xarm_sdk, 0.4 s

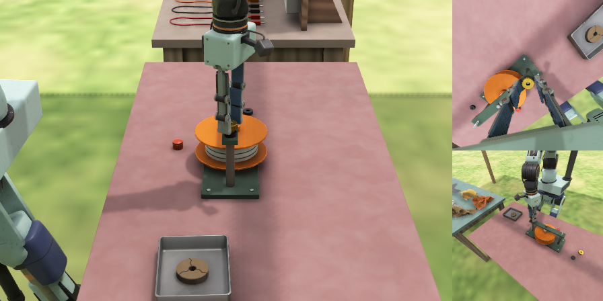R 475 145 166, 0 0 -100, -39 -92 0, 36. Base. Camera 570 -1074 805, -7 86 -50, 100 8 -1
arm.set_servo_cartesian([475.2, 144.9, 165.6, -179.9, 0.2, -22.9])
arm.set_gripper_position(224)
base.move(0.0, 0.0, 0.0)

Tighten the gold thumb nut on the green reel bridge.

arm.set_servo_cartesian([475.5, 144.3, 164.8, -179.9, 0.2, 25.2])
base.move(-0.1, -0.1, 0.0)
